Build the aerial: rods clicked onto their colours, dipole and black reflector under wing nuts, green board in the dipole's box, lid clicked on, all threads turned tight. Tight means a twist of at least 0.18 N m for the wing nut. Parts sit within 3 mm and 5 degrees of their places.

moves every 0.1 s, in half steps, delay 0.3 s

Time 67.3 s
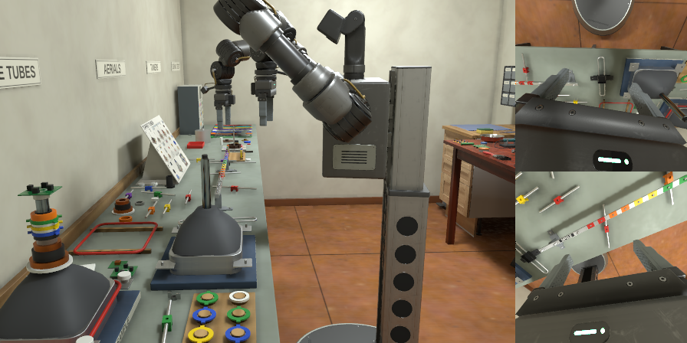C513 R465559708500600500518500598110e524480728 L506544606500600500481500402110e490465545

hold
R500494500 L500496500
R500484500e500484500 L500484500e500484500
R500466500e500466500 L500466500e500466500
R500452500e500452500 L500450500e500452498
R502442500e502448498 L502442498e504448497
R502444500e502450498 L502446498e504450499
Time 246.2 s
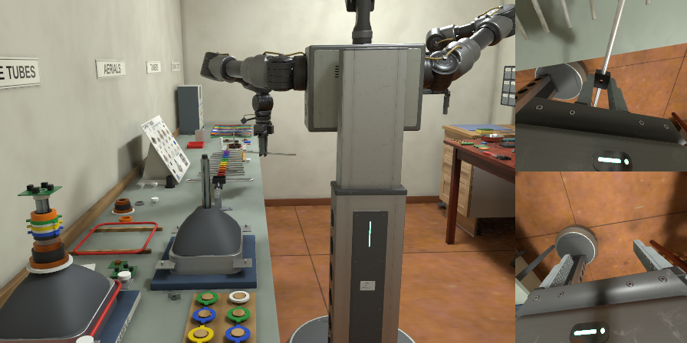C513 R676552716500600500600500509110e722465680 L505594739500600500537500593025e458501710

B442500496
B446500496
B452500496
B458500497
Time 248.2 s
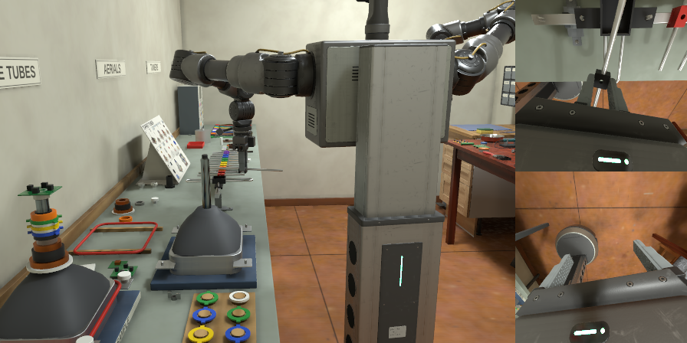C513 R655552671500600500596500527110e707465644 L482594663500600500520500598025e441501626

B500500538
R502500498 B500500521
L504498503
R506500499
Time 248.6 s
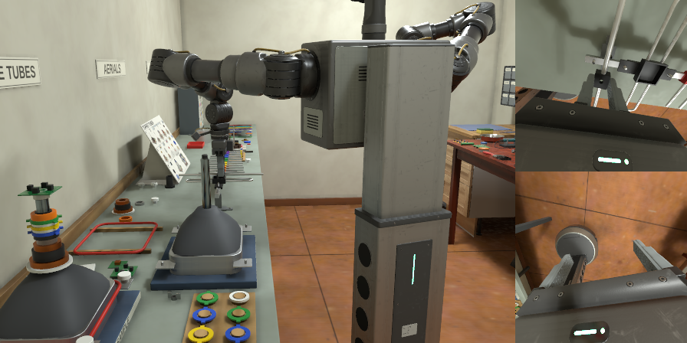C513 R633552683500600500590500544110e689465666 L465594643500600500501500600025e432501599

hold
L500500500
hold
hold
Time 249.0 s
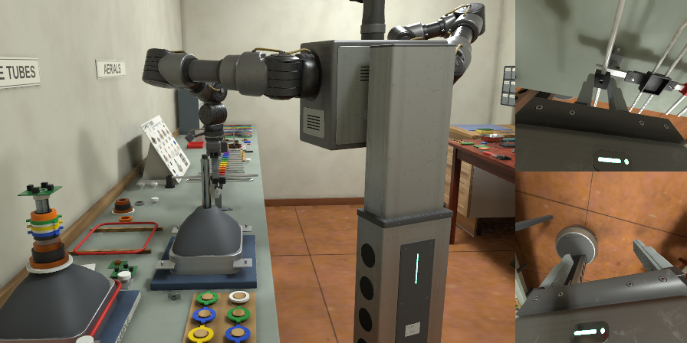C513 R628552685500600500588500547110e685465669 L462594639500600500497500600025e430501593

hold
hold
L502506502
L501514504
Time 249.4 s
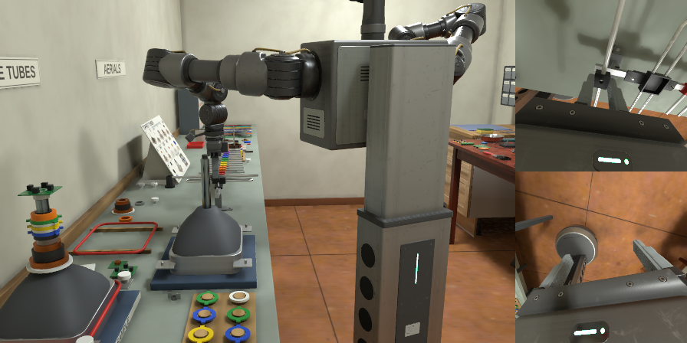C513 R629552684500600500588500547110e685465669 L462594639500600500498500600025e430501594

L501522506
L501524506500502500500
L501522504
L502516502
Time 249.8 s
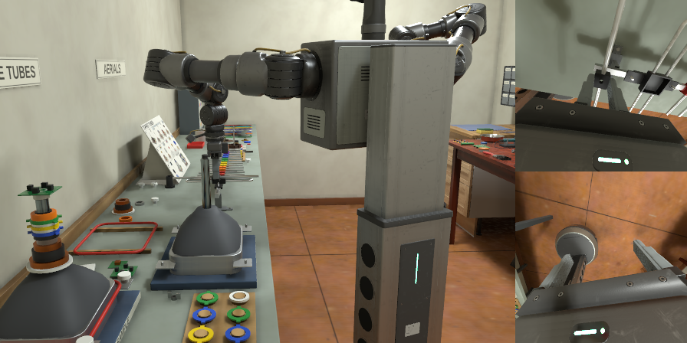C513 R629552684500600500588500547110e685465669 L463595640500600500498500600025e431502594

L502510500
L500508498
L500506500
L500504500
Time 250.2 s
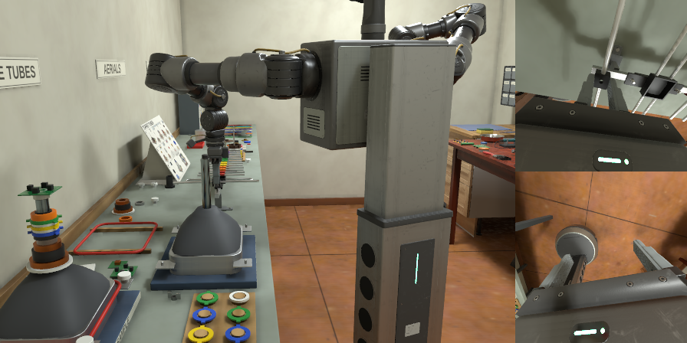C513 R629552684500600500588500547110e685465669 L463600641500600500498500600025e431505596

hold
hold
hold
hold
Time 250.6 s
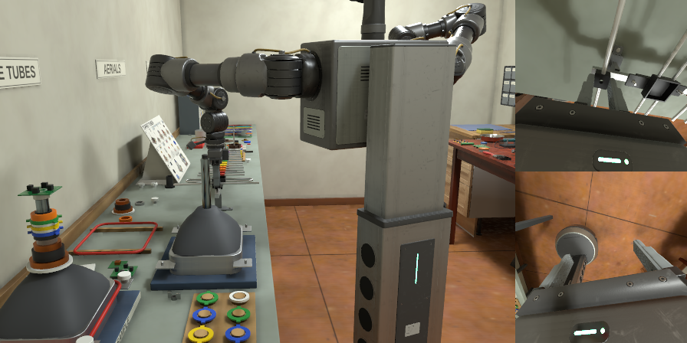C513 R629552684500600500588500547110e685465669 L463601641500600500499500600025e431506596

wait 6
L500502500
L502506498500498500500
L502510498
L502512498
L500512500
L500512500
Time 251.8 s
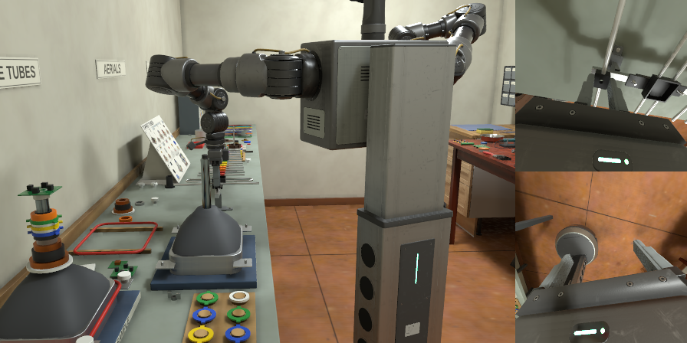C513 R629552684500600500588500547110e685465669 L463602641500600500498500600025e431506596

L500512500
L500512500
L500510500
L500510500
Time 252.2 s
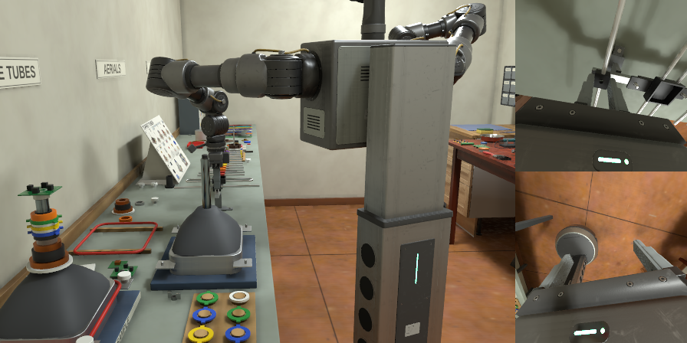C513 R629552684500600500588500547110e685465669 L463604641500600500498500600025e432508596

L500512498
L500512498
L500508500
L500504500
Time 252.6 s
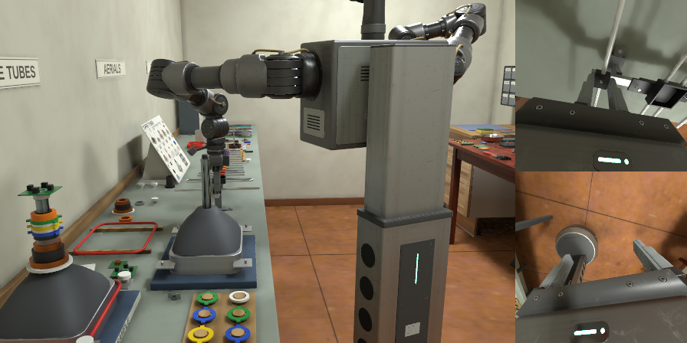C513 R629552684500600500588500547110e685465669 L463607641500600500498500600025e432509597

hold
L500504500
hold
L500500500
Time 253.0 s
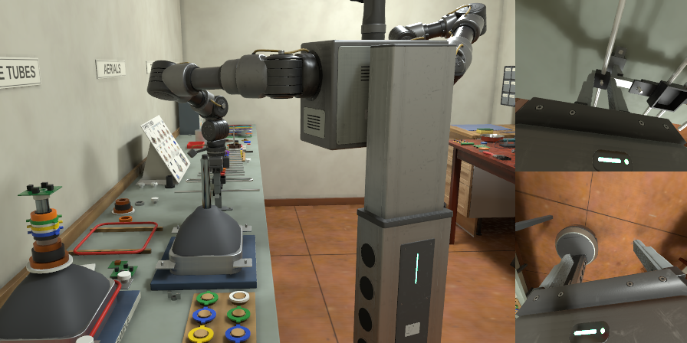C513 R629552684500600500588500547110e685465669 L463608640500600500498500600025e432510597

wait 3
L500500500500500500510
L500500500500500500509
hold
hold
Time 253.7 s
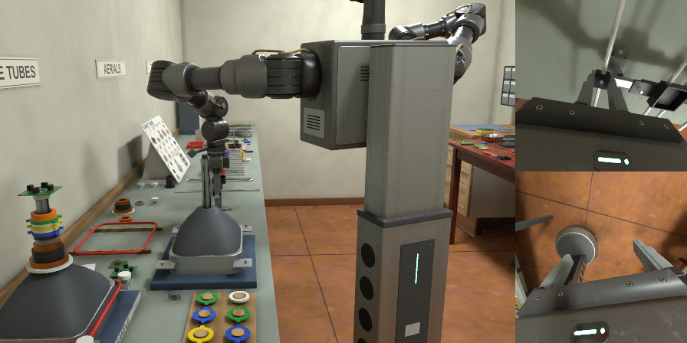C513 R629552684500600500588500547110e685465669 L463608640500600500498500600025e432510597

hold
L500484500
L498460498
L494446471
L485450431500504500486
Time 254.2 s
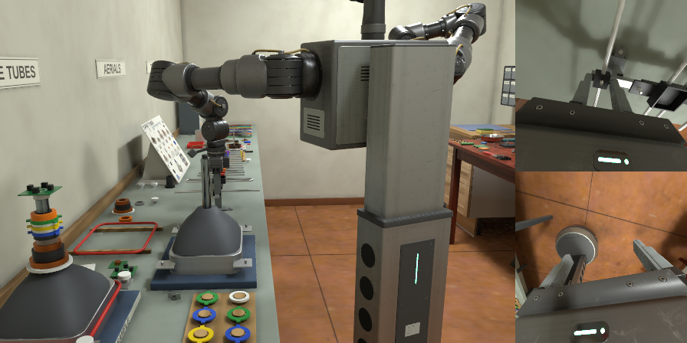C513 R629552684500600500588500547110e685465669 L463608640500600500498500600034e432510597

L477464402500506500500
L472482391500506500500
L462494392498506500500
L449500400498506500500e475496388
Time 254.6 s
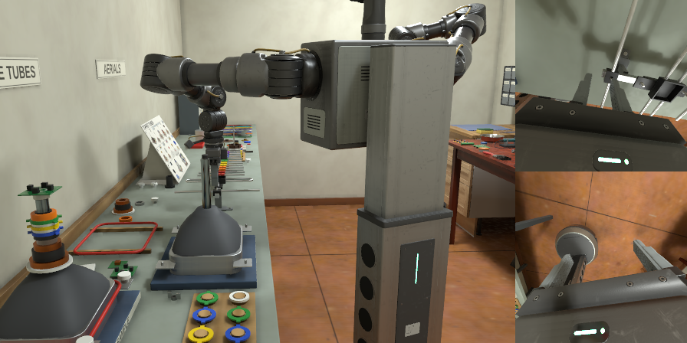C513 R629552685500600500588500547110e685465669 L461598632500600501499499600033e429505590

L438500407498506500500e480500378
L433500410500506500500e490504378
L434500405500506500500
L438498403500506502500
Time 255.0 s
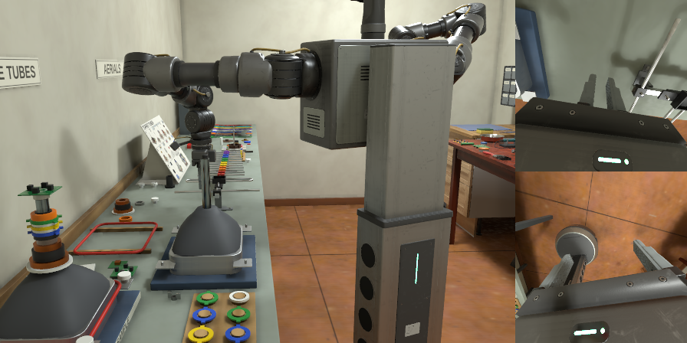C513 R629552684500600500588500547110e685465669 L452597611500600500503500600020e422504568

L445502398498506502500
L451500395498506500500
L460500392500506500500
L466500389500506500500
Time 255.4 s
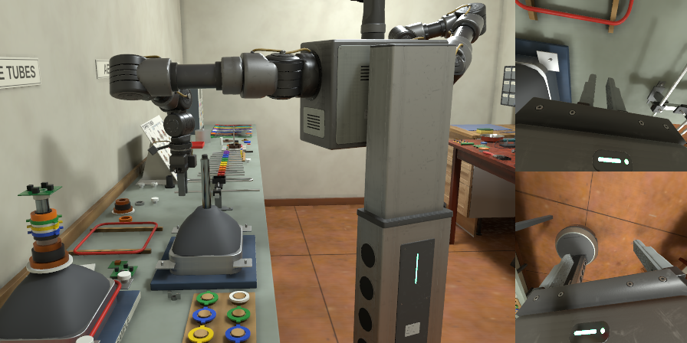C513 R629552684500600500588500547110e685465669 L439597592500600500508500600020e421506542

L476500388500506500500e548508383
L483500385498506500500e555492388
L489500384498506502500e558472397
Re498498500 L495498384500506502500e563454405
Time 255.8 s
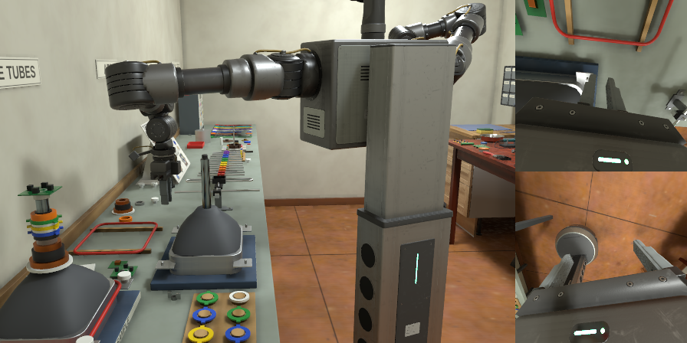C513 R629552684500600500588500547110e685465669 L431597570500600500512500599020e427510516

L505498386500506502500e568450414
L513498387500506500500e576462415
L519500388500506500500e583476418
L523500388e589482423
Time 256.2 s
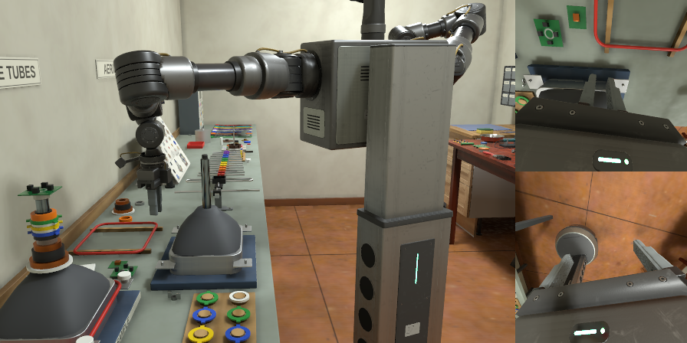C513 R629552684500600500588500547110e685465669 L429597549500600500516500599020e440505494

L513500387500506500500e588486433
L497500389500506500500
L493500386500506500500
L503500387498506500500
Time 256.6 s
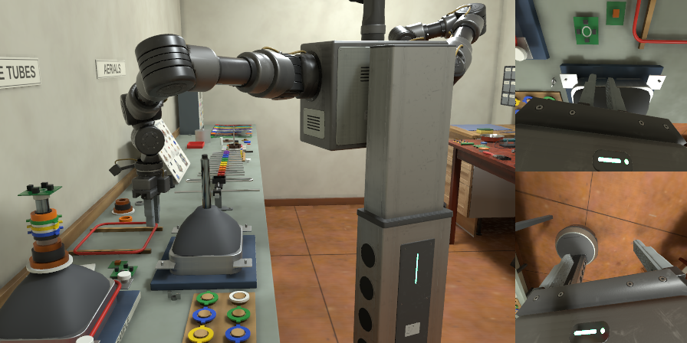C513 R629552684500600500588500547110e685465669 L433597523500600500520500598020e456499478

L532500397498506500500e580488460
L562500413500506500500e590484461
L581516434500506502500e576470474
L583538450500506502500e546462490
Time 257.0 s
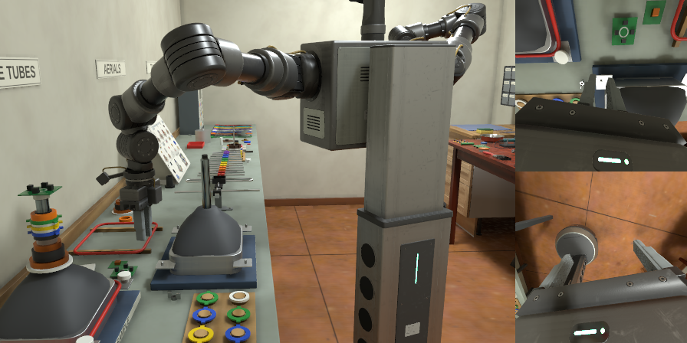C513 R629552684500600500588500547110e685465669 L433597503500600500524500597020e471496468

L562554470500506500500e512476500
L533560482e479494509
L511552493e466504512
L502536498500502500500e473506508
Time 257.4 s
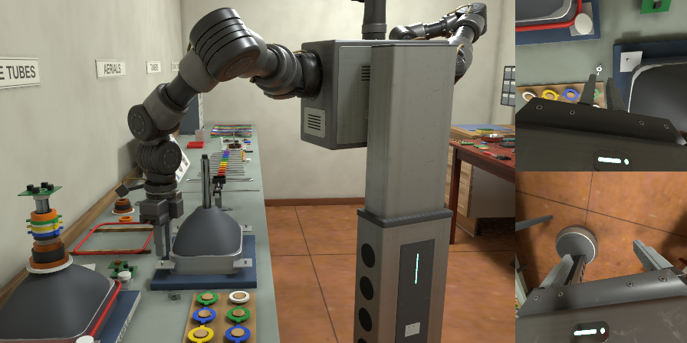C513 R629552684500600500588500547110e685465669 L449602488499600500528500596020e486491463

L500518500e477502509
L500508500e483496508
Le487494506
hold
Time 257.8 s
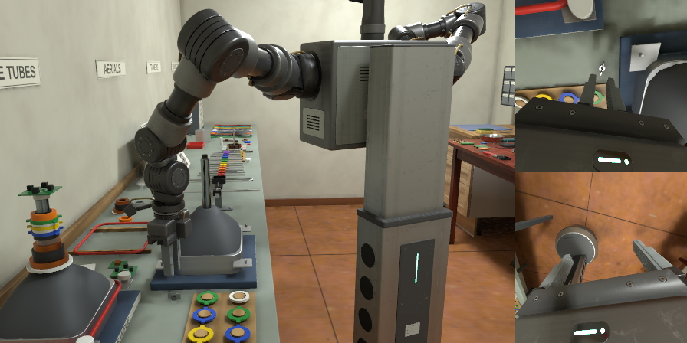C513 R628552684500600500588500547110e685465669 L451611486500600500530500595020e481490464

L500500500
hold
hold
hold
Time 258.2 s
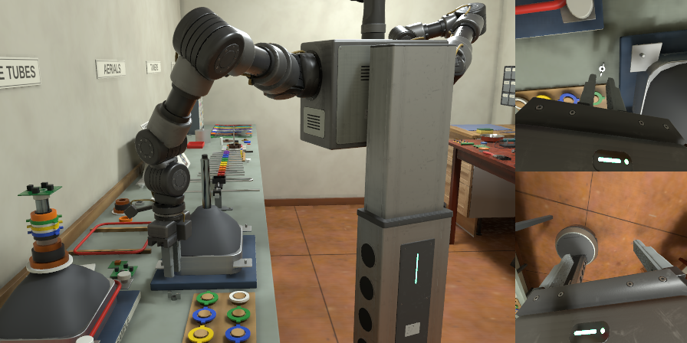C513 R629552684500600500588500547110e685465669 L451612486500600500530500595020e478490466

L502512502
L502530502
L500550502
L500558502
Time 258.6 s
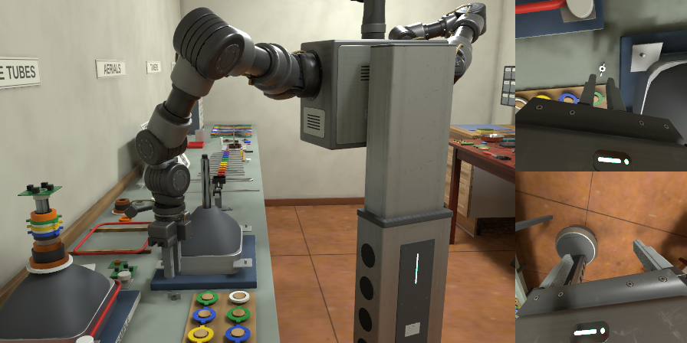C513 R629552684500600500588500547110e685465669 L451612486499600500530500595020e479490466

L500550502
L500536500
L500522500
L500514500
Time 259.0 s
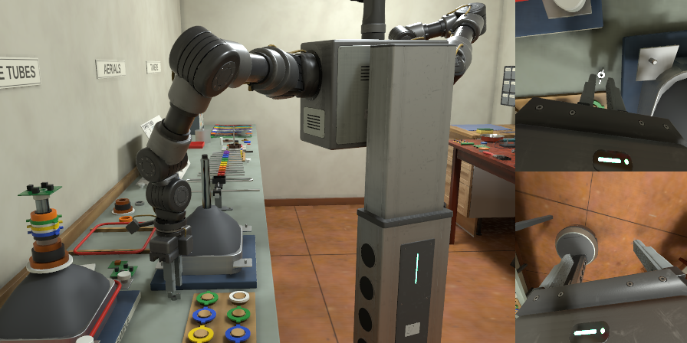C513 R629552684500600500588500547110e685465669 L452622487500600500530500595020e476497465

hold
L500502500
hold
L502500500498500498480
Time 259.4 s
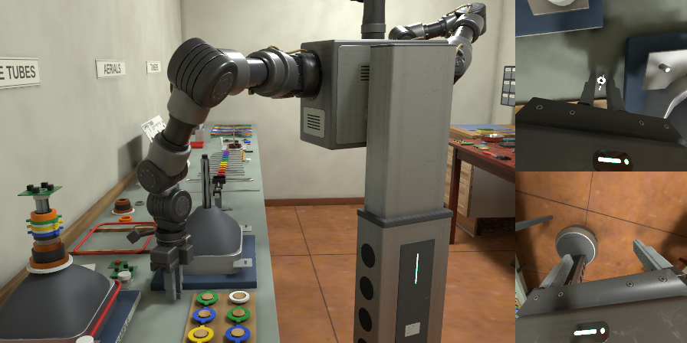C513 R629552684500600500588500547110e685465669 L451626487500600500530500595020e475502465

hold
L500500500500500500500
hold
hold
hold
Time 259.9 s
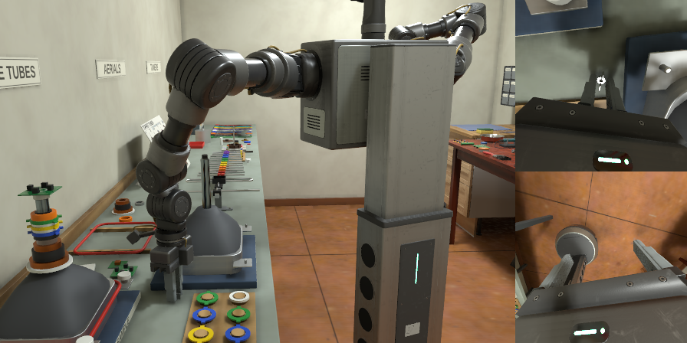C513 R629552684500600500588500547110e685465669 L452627487500600499530500595013e474503466

L500486500e504490499
L500462500e510468497
L500430502500496500500e514440500
L501404504500492500500e518416504
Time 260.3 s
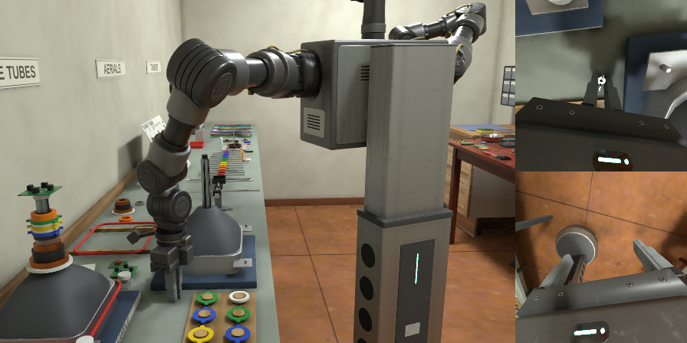C513 R629552684500600500588500547110e685465669 L452626487500600500530500595012e475503466

L502390514500484500500e506394519
L502386531500474500500e489376539
L489400549500468500500e469388554
L471420567500466500500e458420555
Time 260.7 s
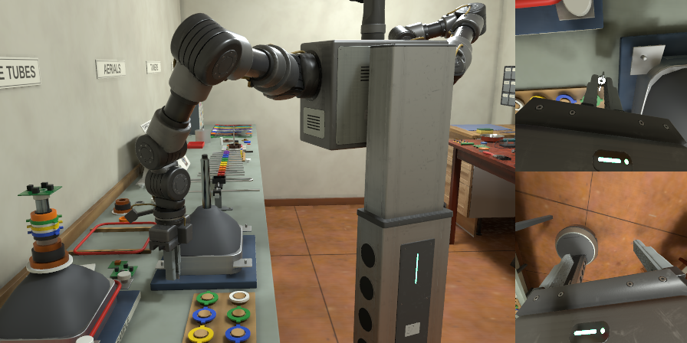C513 R629552684500600500588500547110e685465669 L452611487500600500526500596012e478492466

L451448582502464500500
L439478593502464500500
L439496599502466500500
L444502604500466500500
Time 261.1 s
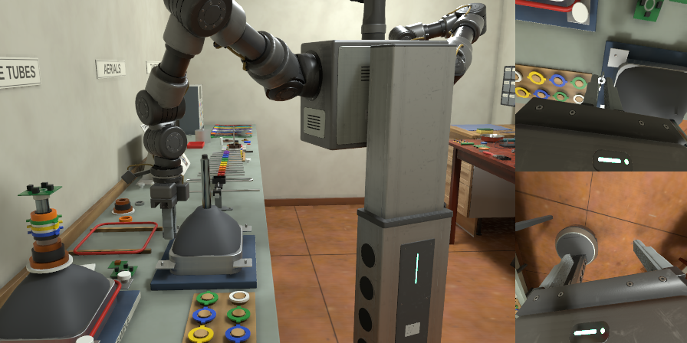C513 R629552684500600500588500547110e685465669 L448592498500600499505501600012e473470475

L452502607500466500500e425530549
L459500612500466500500e429538549
L467500615502464500500
L475500614500464500500
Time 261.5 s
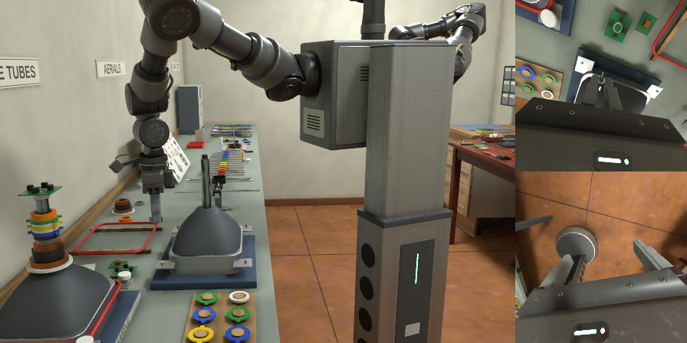C513 R629552684500600500588500547110e685465669 L438591515500600500483500599012e458471485

L483500617500466500500
L490500620500466500500
L498502619500464500500
L507502618500464500500
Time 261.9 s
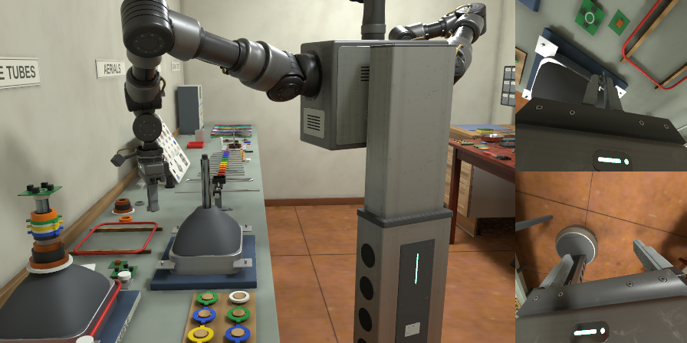C513 R629552684500600500588500547110e685465669 L430591541501600500457501590012e444479495

L515500617500464502500
L523500614500466502500
L524500594500472500500
L518500559500482500500
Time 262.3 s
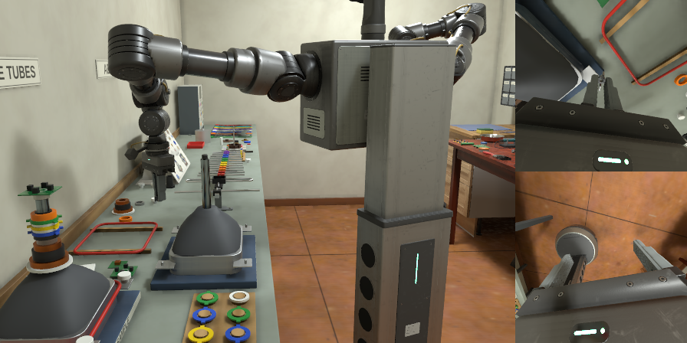C513 R629552684500600500588500547110e685465669 L430591565501600500437501577012e432492509

L510500528500490500500
L510500517502494500500
L510502517502494500500e494510517
Re500498500 L510502519500494500500e493498521
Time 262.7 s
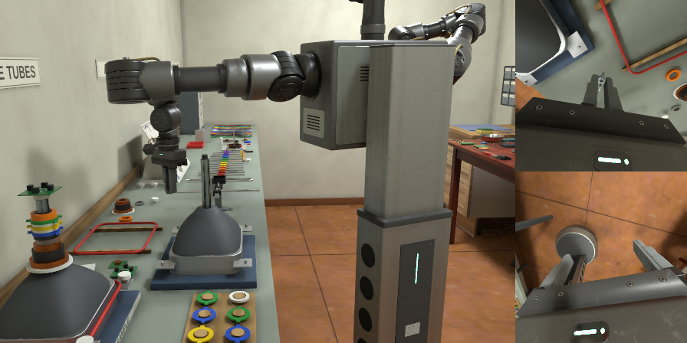C513 R629552685500600500588500547110e685465669 L434591581500600499424501566012e425508524

L507500521500494500500e493496521
L507498521500494500500e491496525
L509496521500494500500e492496527
L508498519500494500500e493498525
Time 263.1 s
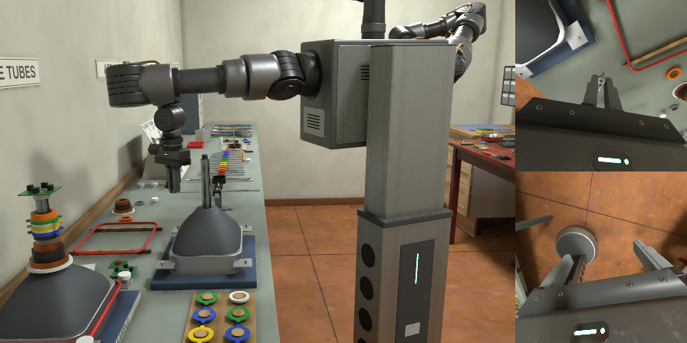C513 R629552684500600500588500547110e685465669 L436592585500600500422500563012e424510527

L508500517500494500500e493498521
L514500528500490500500e491498537
L533500559500480500500e488498573
L553500588500470500500e487492613
